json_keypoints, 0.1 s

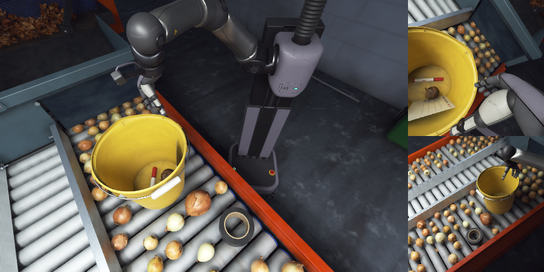R 447 -452 1259, 28 27 -92, -61 -69 -39, 76, tips 13 -5 105, 18 84 106, 3 84 106, -11 84 102. Camera 802 -263 1620, -60 -10 -79, -13 99 -3
{"arm": {"points": [413.3, -484.2, 1369.6, 476.5, -419.0, 1277.6, 417.2, -485.2, 1240.4], "thumb": [12.7, -4.9, 104.9], "index": [17.8, 84.1, 105.5], "middle": [3.4, 84.0, 105.8], "ring": [-10.8, 84.0, 102.1]}}

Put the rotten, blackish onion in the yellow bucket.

{"done": true}
